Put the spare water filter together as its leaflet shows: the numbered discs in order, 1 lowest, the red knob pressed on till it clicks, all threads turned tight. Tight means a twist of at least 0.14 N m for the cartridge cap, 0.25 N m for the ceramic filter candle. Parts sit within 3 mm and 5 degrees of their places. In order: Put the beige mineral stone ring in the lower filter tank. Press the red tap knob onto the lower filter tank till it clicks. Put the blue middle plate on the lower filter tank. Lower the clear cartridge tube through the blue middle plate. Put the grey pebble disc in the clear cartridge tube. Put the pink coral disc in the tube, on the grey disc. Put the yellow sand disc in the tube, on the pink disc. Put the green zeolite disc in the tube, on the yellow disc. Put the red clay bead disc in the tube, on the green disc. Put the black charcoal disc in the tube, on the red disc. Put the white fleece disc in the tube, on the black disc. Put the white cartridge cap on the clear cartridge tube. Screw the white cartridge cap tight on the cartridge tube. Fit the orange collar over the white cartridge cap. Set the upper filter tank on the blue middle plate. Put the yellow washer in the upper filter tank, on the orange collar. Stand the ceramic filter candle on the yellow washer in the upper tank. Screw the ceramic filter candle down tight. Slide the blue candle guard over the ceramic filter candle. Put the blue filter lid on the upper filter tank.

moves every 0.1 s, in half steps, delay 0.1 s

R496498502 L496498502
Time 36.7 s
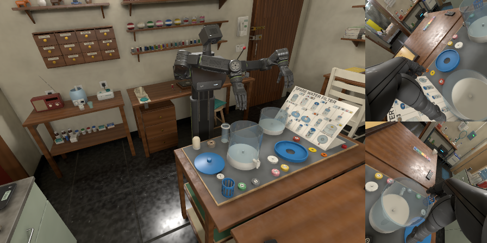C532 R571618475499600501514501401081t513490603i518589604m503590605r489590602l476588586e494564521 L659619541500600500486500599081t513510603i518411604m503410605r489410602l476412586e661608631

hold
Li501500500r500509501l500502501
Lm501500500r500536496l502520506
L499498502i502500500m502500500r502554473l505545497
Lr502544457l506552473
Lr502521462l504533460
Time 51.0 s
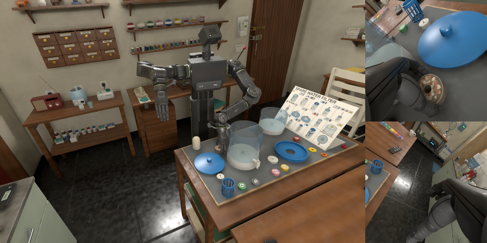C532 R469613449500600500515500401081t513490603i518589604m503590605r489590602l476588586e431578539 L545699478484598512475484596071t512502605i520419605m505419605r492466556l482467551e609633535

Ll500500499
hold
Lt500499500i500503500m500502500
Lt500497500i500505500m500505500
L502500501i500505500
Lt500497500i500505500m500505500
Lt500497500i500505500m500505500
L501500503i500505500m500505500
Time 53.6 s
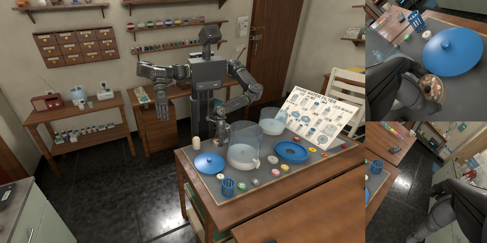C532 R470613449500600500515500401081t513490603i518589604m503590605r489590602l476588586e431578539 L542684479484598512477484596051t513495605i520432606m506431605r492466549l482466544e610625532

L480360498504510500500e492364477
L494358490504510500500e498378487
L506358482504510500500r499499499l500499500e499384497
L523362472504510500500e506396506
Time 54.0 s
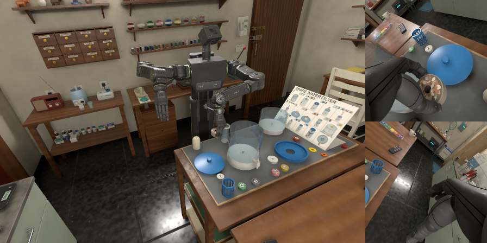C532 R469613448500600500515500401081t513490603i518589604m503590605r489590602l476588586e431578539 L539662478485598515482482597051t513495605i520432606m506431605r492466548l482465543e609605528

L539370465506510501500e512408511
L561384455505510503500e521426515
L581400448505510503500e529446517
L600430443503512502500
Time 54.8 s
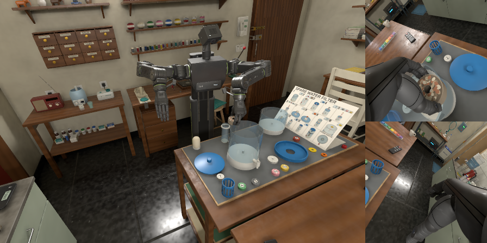C532 R470613449500600500515500401081t513490603i518589604m503590605r489590602l476588586e431578539 L562637462486596523494476597051t513495605i520432606m506431605r491465547l482465543e617587532

L591588463504512500500
L564612477503510499500
L539626488503508499500
L518630497
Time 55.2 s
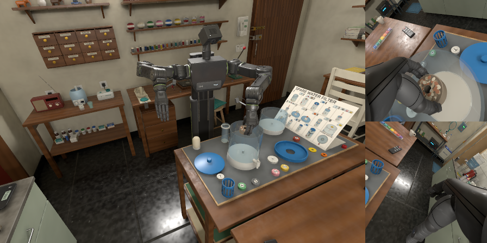C532 R470613448500600500515500401081t513490603i518589604m503590605r489590602l476588586e431578539 L576651456487595527501473596051t513495605i520432606m506431605r491465547l482465543e620597532

R501498503 L506628501
L502608504
L501582505
L502548504
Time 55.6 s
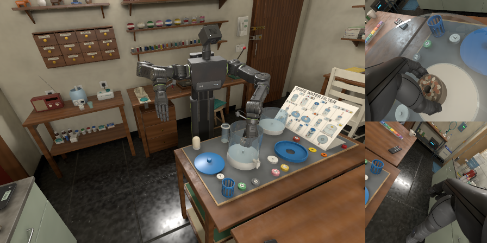C532 R469613448500600500515500401081t513490603i518589604m503590605r489590602l476588586e431578539 L577670455488595528502472596051t513495605i520432606m506431605r491465547l482465543e619608532

L502524504
L501508503
hold
hold
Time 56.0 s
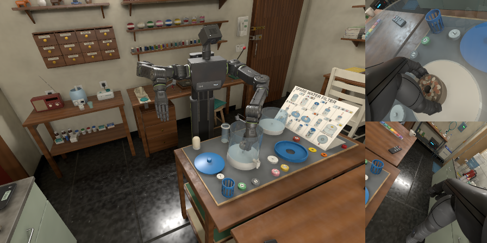C532 R469613448500600500515500401081t513490603i518589604m503590605r489590602l476588586e431578539 L577675455488595528502473596051t513495605i520432606m506431605r491465547l482465543e618611532

hold
L499512502e487504495
L497528501e481512493
L497536501
L499536502
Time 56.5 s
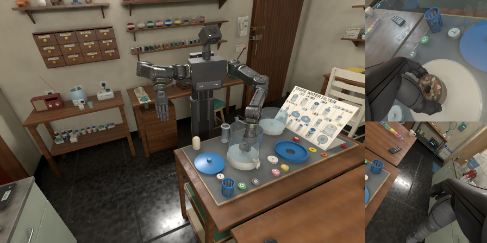C532 R470613448500600500515500401081t513490603i518589604m503590605r489590602l476588586e431578539 L577678455488595528502472596051t513495605i520432606m506431605r491465547l482465543e617612531

L501532503
L501528503
L501518503
hold
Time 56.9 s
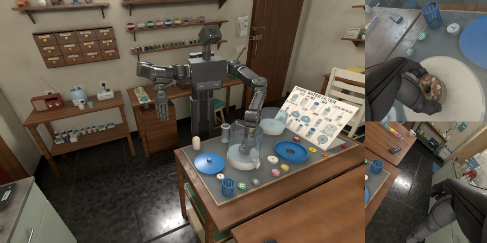C532 R469613448500600500515500401081t513490603i518589604m503590605r489590602l476588586e431578539 L576683455488595528502472596051t513495605i520432606m506431605r491465547l482465543e615615531

hold
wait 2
Lt501489500i500506499m499506499
Lt500499500i500501500m500501500
L502496504t500501500i500499500m500499500
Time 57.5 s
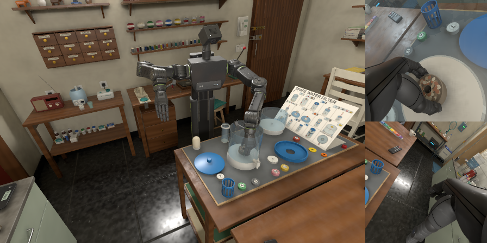C532 R469613448500600500515500401081t513490603i518589604m503590605r489590602l476588586e431578539 L576684455488595527502473596051t513495605i520432606m506431605r491465547l482465543e615616531

L502492504t500501500i500498500m500498500
L501476503t500501500i500498500m500498500
L501454503t500502500i500497500m500497500
L501422503t500508500i500489500m500489500r500500503l500502502
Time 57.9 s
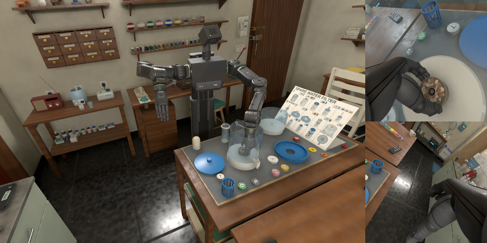C532 R469613448500600500515500401081t513490603i518589604m503590605r489590602l476588586e431578539 L576683455488595527502473596055t513497605i520430605m505429606r491465547l482465543e615615531

L501394503t500507500r500501503l500501502
L502374504t500503500r500501506l501502504e518434501
L501362505500502500500r500500504l500501502e517426503
L504358505496506502500i500499500r500500503
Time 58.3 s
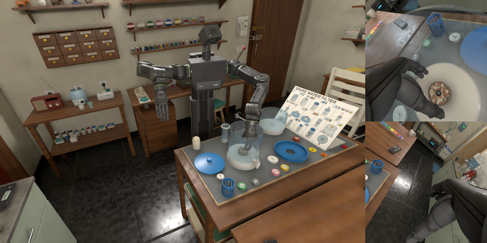C532 R469613448500600500515500401081t513490603i518589604m503590605r489590602l476588586e431578539 L576669455488595527502473596072t513504605i520420606m505419606r491466550l482466545e618608531

L509356505493514505500r500500502l500500501
L519356507489522507500
L533360507486526508500r500500502l501500501
L544366512485526510500l501500501
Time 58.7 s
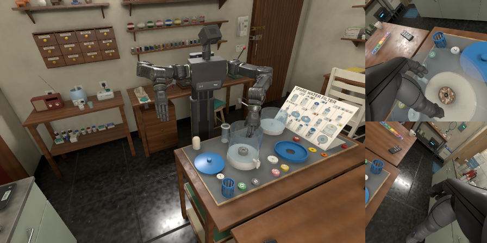C532 R469613448500600500515500401081t513490603i518589604m503590605r489590602l476588586e431578539 L577646455488596525508476597072t513503605i520418606m505418606r491466554l482467547e623597533

L550376517485526510500l500500501e542460527
L549400519489520507500l500500501
L542426520493514505500l500500501
L528456516l500500501
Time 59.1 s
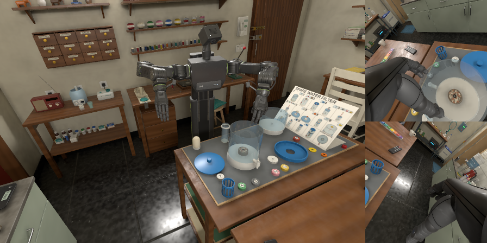C532 R470613448500600500515500401081t513490603i518589604m503590605r489590602l476588586e431578539 L584626456486597519522485596072t513503605i520418606m505418606r491466555l482467548e630590538

L514478508499504502500
Ll501500501
hold
hold
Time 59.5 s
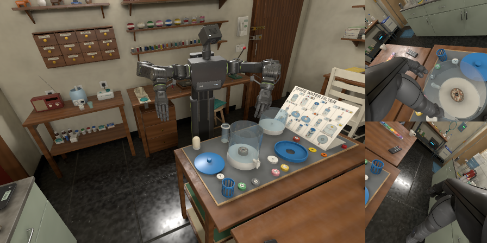C532 R470613448500600500515500401081t513490603i518589604m503590605r489590602l476588586e431578539 L588621458485597518526487596072t513503605i520418606m505418606r491466555l482467549e632589539

hold
B500501500
B498505499
L502498504 B496510498
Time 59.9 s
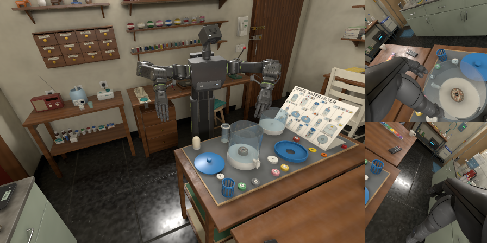C532 R470613449500600500515500401081t513490603i518589604m503590605r489590602l476588586e431578539 L588621458485597518526486596072t513503605i520418606m505418606r491466555l482467550e632589539

B494515496
B492520495
B490526494
B489531493
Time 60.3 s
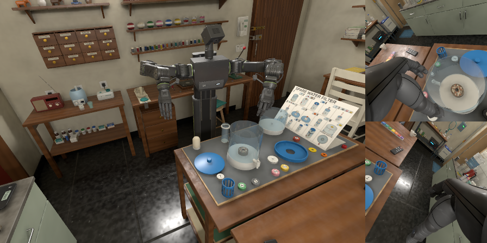C532 R474613453500600500513500401081t513490603i518589604m503590605r489590602l476588586e436578543 L593621461486597518527486595072t513503605i520418606m505418606r491466555l482467550e637589542

L503500504 B487535492
B485539491
B483544490
B482548488
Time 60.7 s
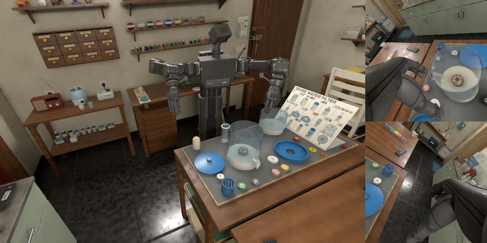C532 R485613463500600500511500401081t513490603i518589604m503590605r489590602l476588586e449578553 L604621468486597518530486595072t513503605i520418606m505418606r491466555l482467550e650589547

B481552487
B480555487
B478558487
B477560486
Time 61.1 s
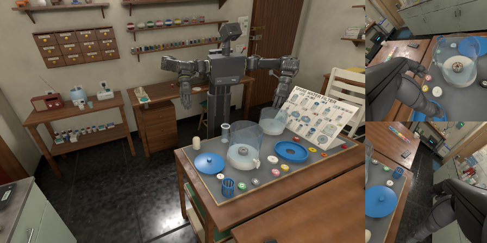C532 R502613477500600500507500400081t513490603i518589604m503590605r489590602l476588586e468578568 L620621477487597519533486593072t513503605i520418606m505418606r491466555l482467550e668589554

B477563485
B476565485
B475567485
B475568484
